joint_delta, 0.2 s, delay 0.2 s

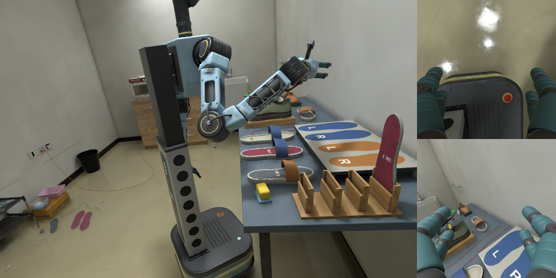R joints -27 23 50 133 102 -58 58, 414 -352 1169, 87 49 -8, 46 -85 -25, 94, tips 18 -55 131, 19 55 131, -19 55 131, -19 -56 131. L joints -2 16 -113 36 -17 -40 -55, 14 275 497, 16 24 -96, 99 -7 15, 112, tips 19 66 131, 19 -66 131, -19 -66 131, -19 66 131. Torso joints 778. Base. Camera -301 -1016 1281, 33 87 -37, 91 -40 -14

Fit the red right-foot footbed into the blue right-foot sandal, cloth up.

R483347596443478570358501t500500500r500500500 B500500500
